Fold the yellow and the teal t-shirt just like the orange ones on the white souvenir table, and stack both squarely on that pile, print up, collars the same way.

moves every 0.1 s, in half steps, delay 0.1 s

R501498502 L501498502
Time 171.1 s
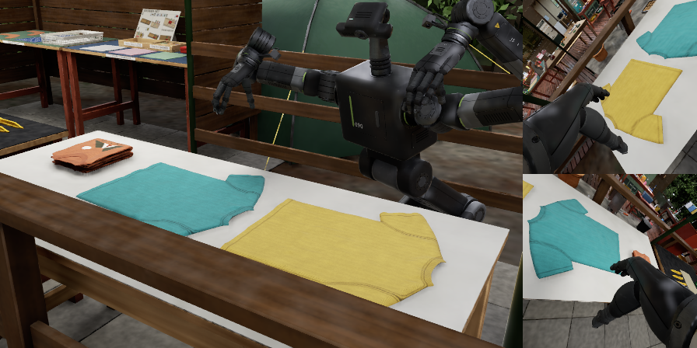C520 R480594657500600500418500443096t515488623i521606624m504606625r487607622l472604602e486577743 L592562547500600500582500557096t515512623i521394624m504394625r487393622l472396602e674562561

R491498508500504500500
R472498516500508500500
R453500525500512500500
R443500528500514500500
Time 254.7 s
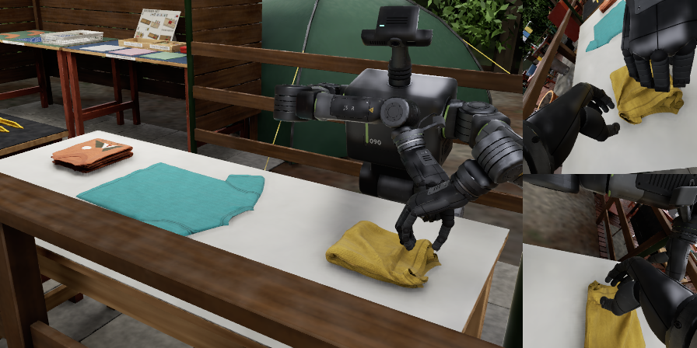C520 R590614513500600500545500411030t514525624i521569625m504569626r487569622l472572609e519571586 L578614479500600500592500460030t515476624i521431625m504431625r487430622l472428609e649592517

hold
B500501499
R498498504
R498498504 L500498503 B499503498
R497498505 L498498504 B499504498
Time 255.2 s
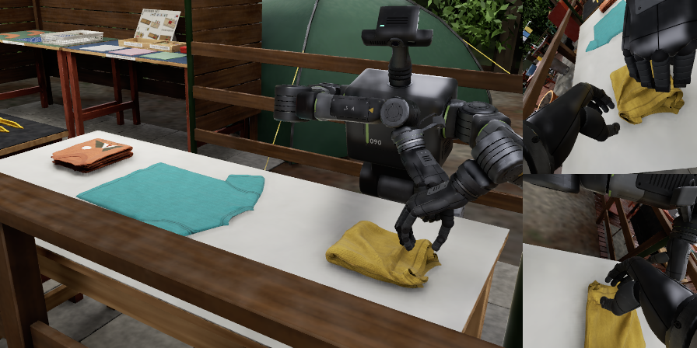C520 R590614513500600500545500411030t514525624i521569625m504569626r487569622l472572609e519571586 L578614478500600500592500460030t515476624i521431625m504431625r487430622l472428609e649592517

R497496505500498500500 B498505497
R497496505 L498498504499498498500 B498505497
R494498505 L497498505 B498506496
R494498505499498498500 L497496505500498500500 B499506495
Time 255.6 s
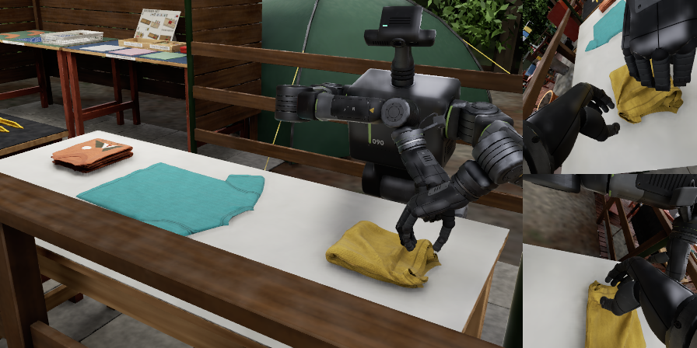C520 R590614513500600500545500411030t514525624i521569625m504569626r487569622l472572609e520571587 L578614479501600500592499460030t515476624i521431625m504431625r487430622l472428609e650592516

R494498505 L497496505500498500500 B498507495
R494498505500498500500 L497498505500496500500 B498508494
R494496508500496500500 L498496507 B497510493
R494496508 L498496507498498501500 B497510493
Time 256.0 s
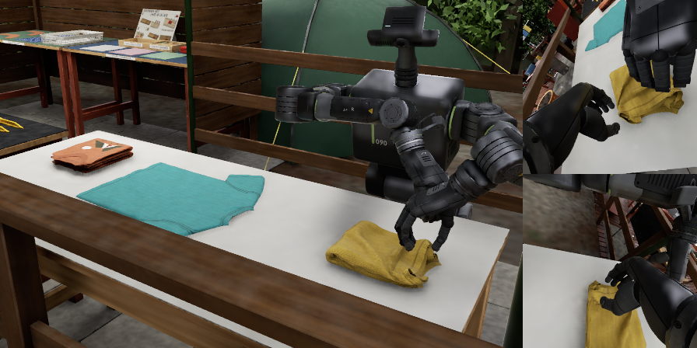C520 R590614513500600500545500411030t514525624i521569625m504569626r487569622l472572609e520572588 L578614479501600500592499460030t515476624i521431625m504431625r487430622l472428609e651592514

R492498507500498500500 L495498507498498501500 B497511493
R491498508500496500500 L494498505500496500500 B497511492
R490498506 L494496505500496500500 B497512491
R491498508500496500500 L494496508500496500500e502494499 B496513491
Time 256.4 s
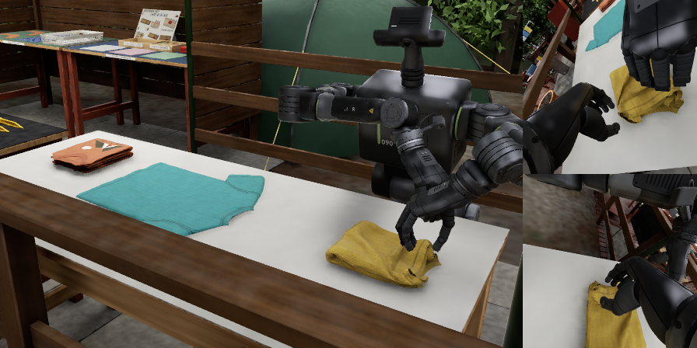C520 R590614513500600500545500411030t514525624i521569625m504569626r487569622l472572609e522573589 L578614478500600500592500460030t515476624i521431625m504431625r487430622l472428609e653593512

R492496509 L495496510500496500500 B496513491
R491498511500496500500 L495498507500496500500 B496514491
R489498509500496500500 L495498507500496500500 B496514490
R487498509500496500500 L492498507500496500500 B496515490
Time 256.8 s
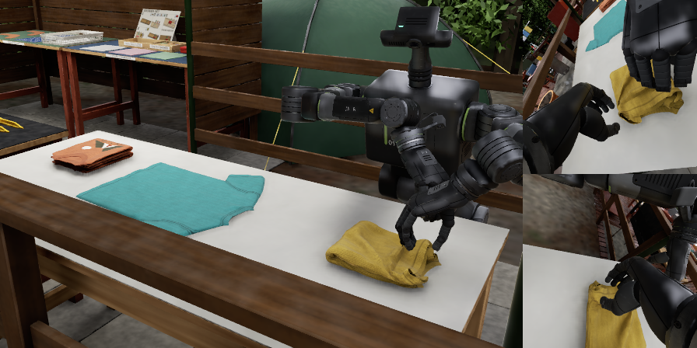C520 R590614513500600500545500411030t514525624i521569625m504569626r487569622l472572609e524573591 L578614479500600500592500460030t515476624i521431625m504431625r487430622l472428609e656592509

R488498508500496500500 L495498507500496500500 B496516489
R489496509498494501500 L495496507500496500500 B496516489
R489498509 L495498507500496500500 B496516489
R488496510500496500500 L494496508500494500500 B495516489
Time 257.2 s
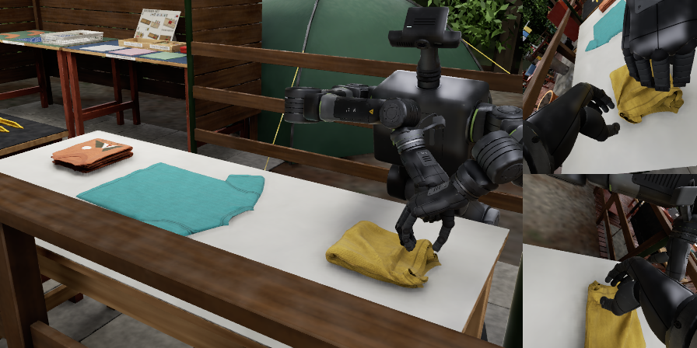C520 R590614513500600500545500411030t514525624i521569625m504569626r487569622l472572609e526574592 L578614478500600500592500460030t515476624i521431625m504431625r487430622l472428609e658592506

R488498510500496500500 L494496511 B495517489
R488498510500494500500 L495498510500496500500 B495517488
R488498510500494500500 L494498508498496501500 B496517488
R487498509500496500500 L492498507498494501500 B495517488
